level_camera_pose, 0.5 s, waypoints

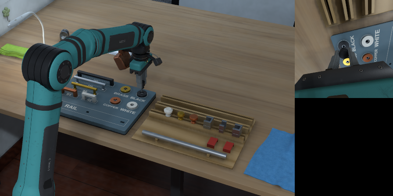R -41 1106 1654, 0 100 0, -44 0 -90, 26. Camera 1935, -1 58 81, 100 2 0
R490777663500600500456500410026

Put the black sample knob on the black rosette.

R490782663500600500456500410000
